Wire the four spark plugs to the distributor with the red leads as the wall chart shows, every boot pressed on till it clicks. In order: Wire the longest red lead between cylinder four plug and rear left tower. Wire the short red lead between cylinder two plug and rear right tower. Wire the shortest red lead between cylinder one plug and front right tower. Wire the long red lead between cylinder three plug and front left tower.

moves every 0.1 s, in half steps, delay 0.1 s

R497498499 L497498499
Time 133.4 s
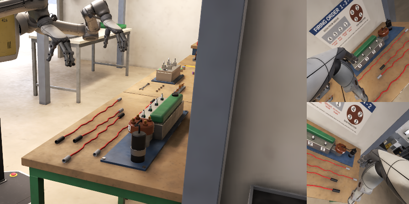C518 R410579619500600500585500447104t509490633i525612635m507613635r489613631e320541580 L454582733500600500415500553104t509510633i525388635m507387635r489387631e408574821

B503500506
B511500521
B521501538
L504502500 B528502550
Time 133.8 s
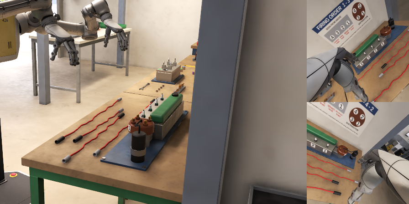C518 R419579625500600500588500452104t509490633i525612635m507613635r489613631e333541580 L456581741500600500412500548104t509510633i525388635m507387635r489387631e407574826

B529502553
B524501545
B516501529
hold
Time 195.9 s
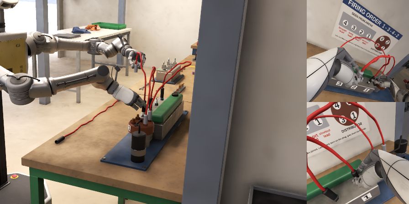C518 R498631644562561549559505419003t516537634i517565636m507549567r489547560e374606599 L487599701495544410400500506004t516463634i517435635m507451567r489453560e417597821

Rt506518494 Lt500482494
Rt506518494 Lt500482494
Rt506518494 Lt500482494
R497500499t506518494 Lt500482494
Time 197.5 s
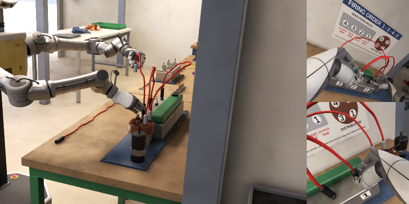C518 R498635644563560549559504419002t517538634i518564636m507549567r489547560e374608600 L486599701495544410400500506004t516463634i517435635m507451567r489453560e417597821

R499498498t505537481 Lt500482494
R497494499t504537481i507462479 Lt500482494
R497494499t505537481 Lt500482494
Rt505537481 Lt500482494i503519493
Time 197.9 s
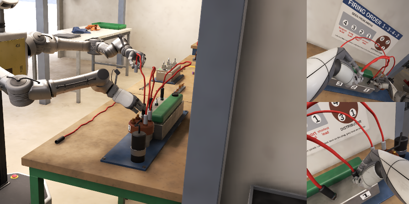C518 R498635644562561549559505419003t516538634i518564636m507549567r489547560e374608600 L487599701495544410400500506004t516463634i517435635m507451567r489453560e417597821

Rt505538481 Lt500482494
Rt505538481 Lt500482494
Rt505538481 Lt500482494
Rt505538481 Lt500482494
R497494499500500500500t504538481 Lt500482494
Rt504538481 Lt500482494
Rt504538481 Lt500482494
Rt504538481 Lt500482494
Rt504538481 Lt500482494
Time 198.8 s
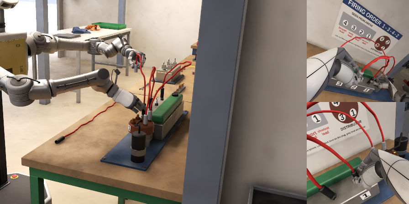C518 R498635644562562549559505419003t516538634i517564636m507549567r489547560e374607600 L487599701495544410400500506004t516463634i517435635m507451567r489453560e417597821

Rt504538481 Lt500482494
Rt504538481 Lt500482494
Rt504538481 Lt500482494
Rt504538481 Lt500482494
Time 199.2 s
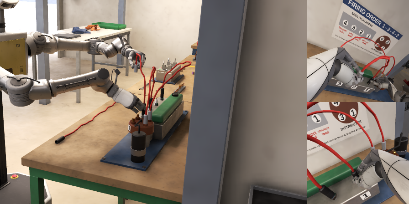C518 R498635644562561549559505419003t516538634i517564636m507549567r489547560e374607600 L487599701495544410400500506004t516463634i517435635m507451567r489453560e417597821

Rt504538481 Lt500482494
Rt504538481 Lt500482494
Rt504538481 Lt500482494
R497496499t502520493i503479492 Lt500482494
Rt500499500i500499500 Lt500482494
Ri500501500 Lt500482494
Lt500482494
Rt500500499i500500499 Lt500482494
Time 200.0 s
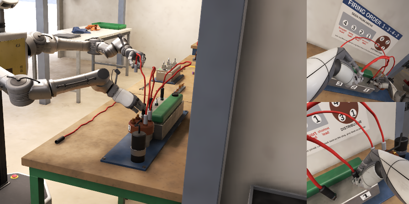C518 R498634644562561549559505419006t516535634i517566636m507549568r489547560e374607600 L487599701495544410400500506004t516463634i517435635m507451567r489453560e417597821

Ri500500499 Lt500482494
Rt499496500i500504500 Lt500482494
Rt499492500i500508500m500501504r500498505 Lt500482494
Rt498492500i499508500m500499505 Lt500482494
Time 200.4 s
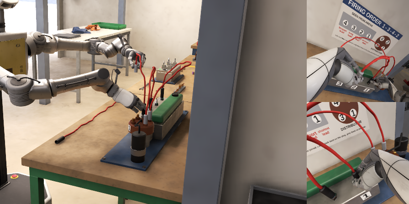C518 R498634644562561549559505419013t515531634i517571636m507549569r489546561e374607600 L487599701495544410400500506004t516463634i517435635m507451567r489453560e417597821

Ri499504500m500498508r500499506 Lt500482494
Rt500499501m500499505r500499506 Lt499482494
Rm500501504r500499505 Lt499482494
Ri500499500m500500502 Lt499482494
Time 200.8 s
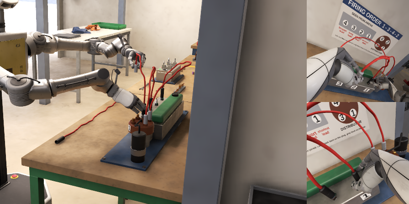C518 R498634644562561549559505419019t515527634i516576636m507548576r489544570e374607600 L487599701495544410400500506004t516463634i517435635m507451567r489453560e417597821

R497500499m500500502r500499502 Lt499482494
Rm500500502 Lt499482494
R496500500m500500502 Lt499482494
R491496496 L493498493t499482494
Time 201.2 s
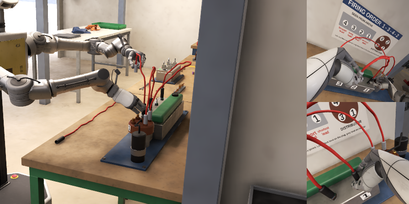C518 R498635644562561549559505419018t515527635i516575636m507548579r489543571e374607600 L487599701495544410400500506004t516463634i517435635m507451567r489453560e417597821

R486488490m500499501 L488496481t499482494
R476474480m500499501 L480494463t499482494
R460460470 L466492441t499482494
R444452466 L457492423t499482494
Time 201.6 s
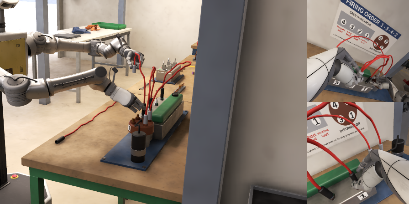C518 R493630640562561548558504419017t515527635i516575636m507547580r489543572e370606594 L483598693495544410400500506004t516463634i517435635m507451567r489453560e420600816

R430452470500498496500 L452492412t499482494e536530428
R418456473500498493500 L451492406t500480493i504521492e536526421
R409462471499498494500e435500441 L451492406498498501500t499482493i503519492e533530413
R414462459493494497500 L453492405498494501500t499482494i503519493e531530406
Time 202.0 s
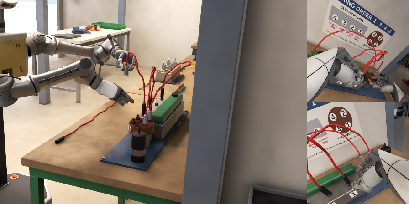C518 R477621634565559548559501419017t515527635i516575636m507547580r489543572e357604581 L473597674495544410400499505004t516463634i517435635m507451567r489453560e427607801

R426462442490490504500 L454494404500492500500t500480493i504520492e528526398
R440460426485488509500 L458496401499490498500t499481494i503518493e523524389
R453464416481486514500 L461498402499486498500t500478492i504522491e517522383
R453466414477484516500 L466500403500480500500t501474490i504525489e512518371
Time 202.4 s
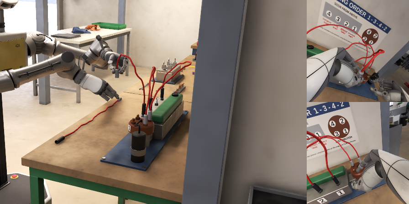C518 R463613619558568546565496424017t515527635i516575636m507547580r489543572e343594570 L464596652502544410400500497004t516463634i518435635m507451567r489453560e432611777

R446472416476484518500 L474506401500472500500t502470487i505529486e504514361
R435478422477484519500 L490516405499468498500t502466485i505532484e493512363
R428484429478486518500 L513530414499466498500t503463482i507535481e484514376
R424490439477486516500 L532542431500466500500t503462481i507537479e479514393
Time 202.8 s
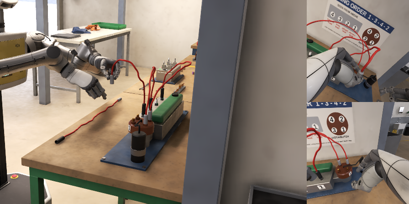C518 R449610601543582538574492433017t515527635i516575636m507547580r489543572e329584564 L463600632522544413403500475003t516463634i518436635m507451567r489453560e431614750

R420496446477486516500 L547550443500468500500t503462481e475514407
R414500452477486516500 L554552455499470498500t503462481e474510420
R410504457480486517500 L556554461499472498500t503462481e473508425
R412504460482488516500 L555550464500476500500t503462481e470506429
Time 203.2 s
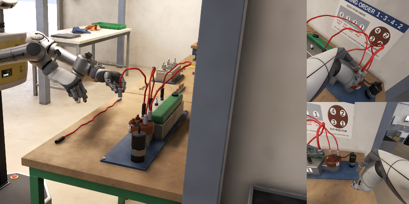C518 R430610589530591527581491442017t515527635i516575636m507547580r489543572e313578560 L475611620541544420411500454003t516462634i518436635m507451567r489453560e425616732

R418506466482488516500 L551546461500482500500t503462481e471500434
R435506475484490512500 L545540463500488500500t503462481e474492439
R456502482491494508500 L539530464500492500500t503462481
R476500491496496505500 L532524468t503462481
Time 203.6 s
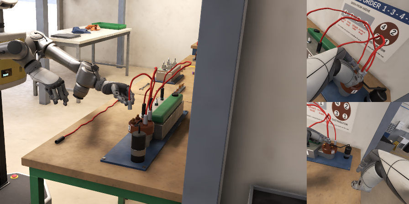C518 R416612582521596519585492449017t515527635i516575636m507547580r489543572e300573560 L485620610549544425416500446003t516462634i518436635m507451567r489453560e420615718

R490500499 L523516476t503462481
L514510489t503462481
Lt503462481
Lt503465484i506534482
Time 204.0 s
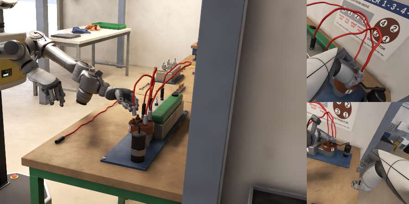C518 R415612582520596518586492449017t515527635i516575636m507547580r489543572e299573560 L488623606549544425416500446003t516462634i518436635m507451567r489453560e417614713

Lt501473488i504527487m500500499r500500499
Lt500480493i503520492
Lt500482494i502518493
Lt500482494
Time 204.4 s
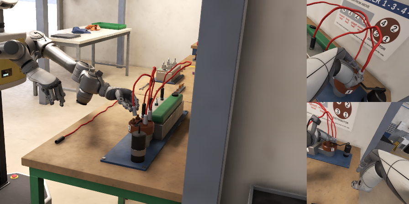C518 R415612582520596519586492449017t515527635i516575636m507547580r489543572e299573560 L488623606549544425416500446004t516464634i518436635m507451566r489453559e417614713

R499498506 L501498506t500481493i502517493m500500501
L503498508t501480493r500500501
Lt501481494i503517494
Lt501481494
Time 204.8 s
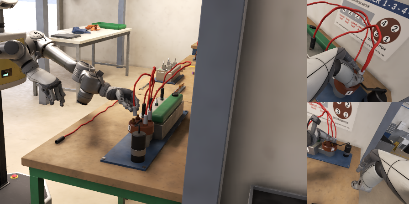C518 R415612582520596518586492449017t515527635i516575636m507547580r489543572e300573560 L489623607549544425416500445004t516464634i517436635m507451567r489453560e417614714

Lt501481494
Lt501481493
Lt501481493
Lt501481493
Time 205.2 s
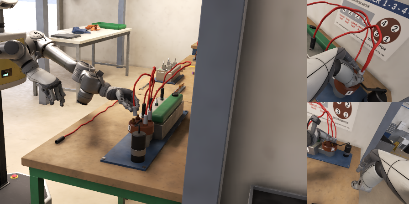C518 R415612582520596519586492449017t515527635i516575636m507547580r489543572e300573560 L489623607549544425416500445004t516464634i518435635m507451567r489453560e417614714

Lt501481493
Lt501481493
Lt501481493
Lt501481494
Lt501481494
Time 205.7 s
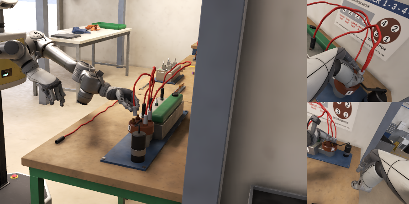C518 R415612582520596519586492449017t515527635i516575636m507547580r489543572e300573560 L489623607549544425416500445004t516463634i518435635m507451567r489453560e417614714

Lt501481494
Lt501481493
Lt501481493
Lt502481493
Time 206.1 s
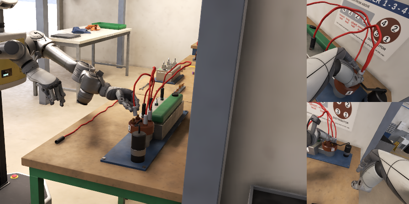C518 R415612582520596518586492449017t515527635i516575636m507547580r489543572e300573560 L489623607549544425416500445004t516463634i518435635m507451567r489453560e417614714

Lt502481493
Lt502481493
Lt502481494
Lt502481494
Lt502481494
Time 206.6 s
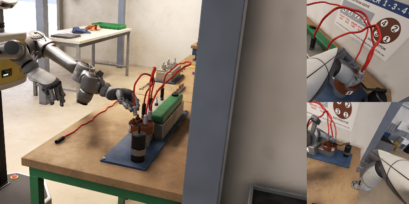C518 R415612582520596518586492449017t515527635i516575636m507547580r489543572e300573560 L489623607549544425416500445004t516463634i518435635m507451567r489453560e417614714

Lt502481493
Lt502481493
Lt502481493
Lt502481493
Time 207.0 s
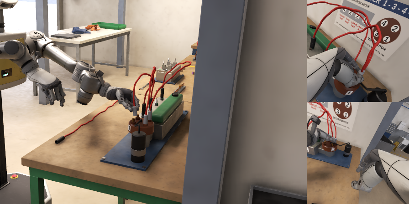C518 R415612582520596518586492449017t515527635i516575636m507547580r489543572e300573560 L489623607549544425416500445004t516463634i518435635m507451567r489453560e417614714

Lt502481494
Lt502481494
Lt502481493
Lt502481493
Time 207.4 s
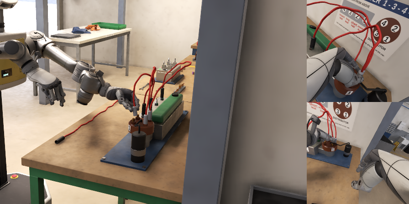C518 R415612582520596518586492449017t515527635i516575636m507547580r489543572e300573560 L489623607549544425416500445004t516463634i518435635m507451567r489453560e417614714

hold
hold
hold
hold
hold
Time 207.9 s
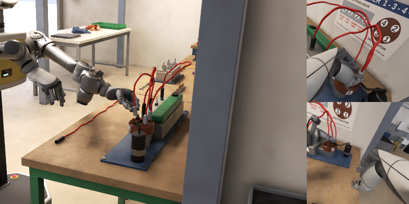C518 R415612582520596518586492449017t515527635i516575636m507547580r489543572e300573560 L489623607549544425416500445004t516463634i518435635m507451567r489453560e417614714

hold
hold
hold
hold
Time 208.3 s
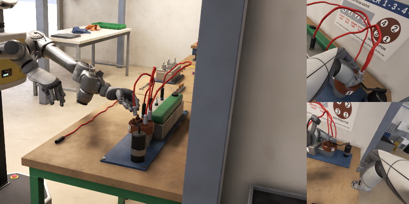C518 R415612582520596518586492449017t515527635i516575636m507547580r489543572e300573560 L489623607549544425416500445004t516463634i518435635m507451567r489453560e417614714

hold
hold
hold
hold
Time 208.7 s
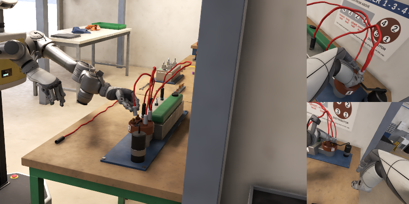C518 R415612582520596518586492449017t515527635i516575636m507547580r489543572e300573560 L489623607549544425416500445004t516463634i518435635m507451567r489453560e417614714

hold
hold
L498498504503500501500
L497502502507500503500
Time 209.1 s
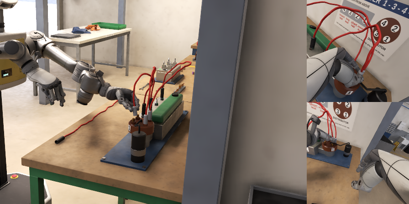C518 R415612582520596518586492449017t515527635i516575636m507547580r489543572e300573560 L489623607549545425416500445004t516463634i518435635m507451567r489453560e417614714

L497504502508500505500
L497506502509500504500
L498512504507500503500
L498516504
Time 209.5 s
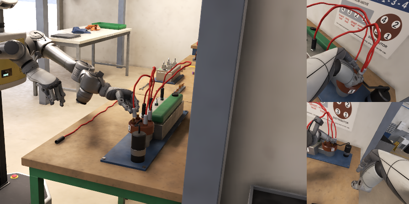C518 R415612582520596518586492449017t515527635i516575636m507547580r489543572e300573560 L488626607548551428416501445004t516463634i518435635m507451567r489453560e416613712

L498514504
L498514504t504479493i502519493
Lt505476491i503523490
Lt505473489i504526488
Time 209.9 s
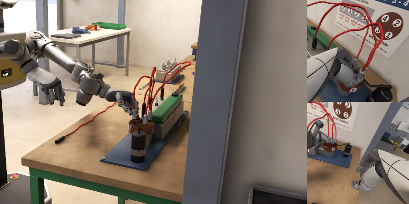C518 R414612582520596518586492449017t515527635i516575636m507547580r489543572e300573560 L488627607548550428416501445001t517461634i517436635m507451567r489453560e416615712

R501498502 Lt505471487i505530486
Lt506467484i506533483
Lt506464481i507536480
Lt506464482
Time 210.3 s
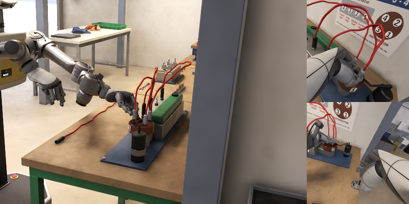C518 R415612582520596518586492449017t515527635i516575636m507547580r489543572e300573560 L488627607548550428416501445000t517460633i517436635m507451567r489453560e416615712

Lt506465482
Lt503471484i506527484
Lt503470484
L498496504t499505503i499493503m499502513r500504511
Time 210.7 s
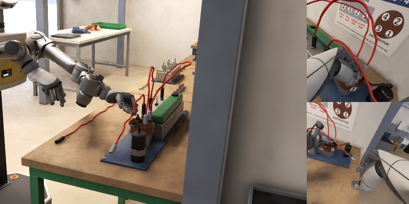C518 R415612582520596519586492449017t515527635i516575636m507547580r489543572e300573560 L488628607547551428416501445000t518453631i518444632m507451567r489453560e416615712

Lt499503503i499495503
Lt499501502i499497502
Lt500498501i500502501
Lt500497500i500504500
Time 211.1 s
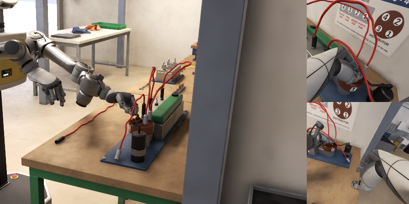C518 R415612582520596518586492449017t515527635i516575636m507547580r489543572e300573560 L488629607547551428416501445000t518455634i517439636m506453580r489457571e416615712

Lt501497500i501505500
L498498504t501496500i501506499
L498502504i501506499
L499504503i501507498
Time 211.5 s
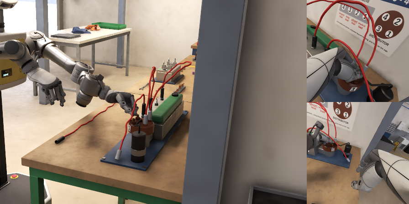C518 R415612582520596518586492449017t515527635i516575636m507547580r489543572e300573560 L488629607547551428416501445000t518454635i518441636m506453580r489457571e416615712

hold
Lt502485495i503515495m500500499r500499499
Lt504470486i506529486m501500497r500500497
Lt506457476i508541475m501500496r500500497
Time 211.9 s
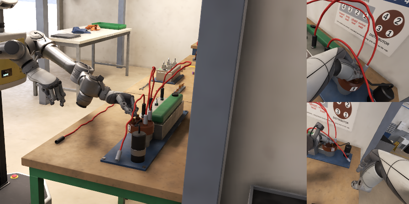C518 R415612582520596519586492449017t515527635i516575636m507547580r489543572e300573560 L488629607547551428416501445000t518453635i519443636m506453579r489456570e415615712

Lt506458477i508541475m500500496r500500497
Lt506459477m500500497r500500497
Lt506459476m500500497r500500497
Lt506459476m500500497r500499497
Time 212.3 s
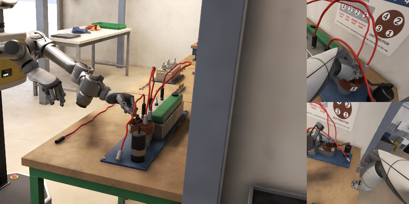C518 R415612582520596518586492449017t515527635i516575636m507547580r489543572e300573560 L488629607547551428416501445000t518452635i518443636m507453574r489457566e415615712

Lt506459477m500500497r500499497
Lt506460477m500500497r500499497
Lt505460477m500500497r500499497
Lt505460477m500499497r500499498
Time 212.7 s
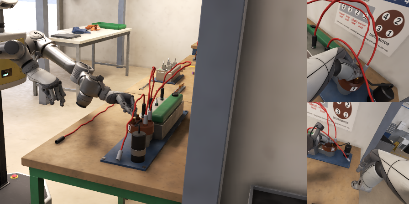C518 R415612582520596518586492449017t515527635i516575636m507547580r489543572e300573560 L488629607547551428416501445000t518452635i518443636m507453570r489455562e415615712

Lt505460477r500499499
Lt505460477m500499498r500499499
Lt505460477m500499499
Lt505460477
Lt505460477
Lt505460477
Lt505460477
Lt505460477
Lt505460477
Lt505460477
Lt505460477
Lt505460477
Lt505460477
Lt505460477
Lt505460477
Lt505460477
Lt505460477
Lt505460477
Lt505460477
Lt505460477
Lt505460477
Lt505460477
Lt505460477
Lt505460477
Lt505460477
Lt505460477
Lt505460477
Lt505460477
Lt505460477
Lt505460477
Lt505460477
Lt505460477
Lt505460477
Lt505460477
Lt505460477
Lt505460477
Lt505460477
Lt505460477
Lt505460477
Lt505460477
Lt505460477
Lt505460477
Lt505460477
Lt505460477
Lt505460477
Lt505460477
Lt505460477
Lt505460477
Lt505460477
Lt505460477
Lt505460477
Lt505460477
Lt505460477
Lt505460477
Lt505460477
Lt505460477
Lt505460477
Lt505460477
Lt505460477
Lt505460477
Lt505460477
Lt505460477
Lt505460477
Lt505460477
Lt505460477
R507500500499502498500 L495494510t504467482i507534481m500500502r500500501
R521506496498502497500 L488486519t500491494i502510495m500501506r500501505
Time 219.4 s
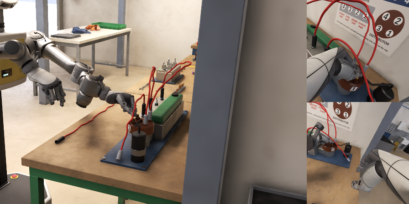C518 R415612582520596518586492449017t515527635i516575636m507547580r489543572e300573560 L488629607547551428416501445000t518452635i518443636m507451568r489454560e416615713

R539512490494504494500 L483478529t497513499i499490499m500502511r500503508
R556520484492506491500 L476472541t497518500i498484500m500501509r500501506
R571530482491508489500 L466470547i498487501r500501506
R580538481490508487500 L456468551497500499500i499493500m500500502e520512547
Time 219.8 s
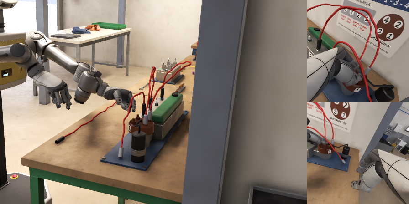C518 R425616579525596514583486447017t515527635i516575636m507547580r489543572e309578560 L484625614547551428416501445007t516465634i517431636m507453579r489456568e420618721

R583544479490508487500 L444468554496500498500e516516549
R583548482492508486500 L430470558495500496500e511526548
R581554483492508486500 L425474565499502498500e509526549
R580558485491508489500 L430478574504504500500e511520552
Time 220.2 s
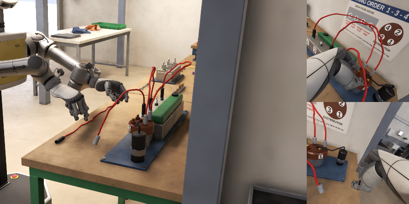C518 R444626573533594507579476443017t515527635i516575636m507547580r489543572e324587562 L470618626548548426416501446013t515470634i516428635m507453580r489456571e423623733

R578560489491508489500 L449486581514506500500e515508559
R576564490492506491500 L470494589524508501500e519496566
R570564492493506493500 L487496588531510504500e523484568
R563560492495506491500 L498502584534512505500e522478566
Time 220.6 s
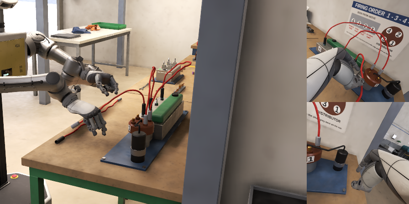C518 R461640570539592501575469441017t515527635i516575636m507547580r489543572e338597568 L461616643544557431413507451014t515471634i516428635m507453580r489456571e427623747

R548544494495504491500 L503502581536512506500e519474561
R529528498 L503502581536510506500e516472560
R513512502 L503502581535510504500e515470562
L505502580534510505500e512470561
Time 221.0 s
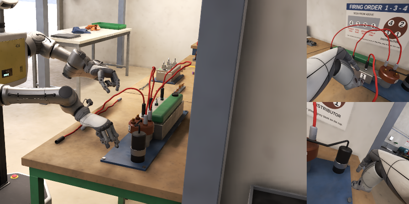C518 R471649569542591498573465441017t515527635i516575636m507547580r489543572e344602572 L461618661537574444409516461014t515471634i516428635m507453580r489456571e431618762

R498498501 L505504580535510507500e509468560
L504504578535512507500e506468560
L504504578535512504500e504468559
L505504577534510505500e501468556
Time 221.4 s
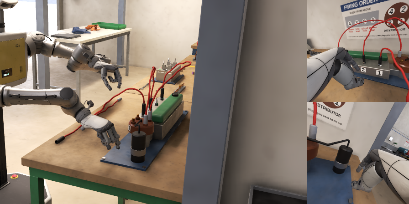C518 R471649568542591498572465441017t515527635i516575636m507547580r489543572e344602572 L462620679530588462406521474014t515471634i516428635m507453580r489456571e432611775

L502504576534510505500e500466557
L502504576534510505500
L502504576534510505500
L504506575534510505500e494458551
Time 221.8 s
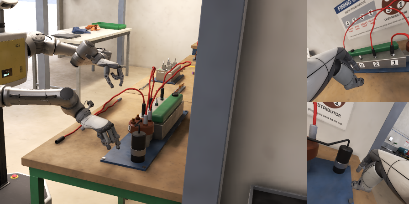C518 R471649568543590498572465441017t515527635i516575636m507547580r489543572e344602572 L463622696525595484404523487014t515471634i516428635m507453580r489456571e432604788

L503506573534510505500e493438554
L503504569531510504500e491444550
L500504554524508504500e491470534
L500502535517504504500e494488518
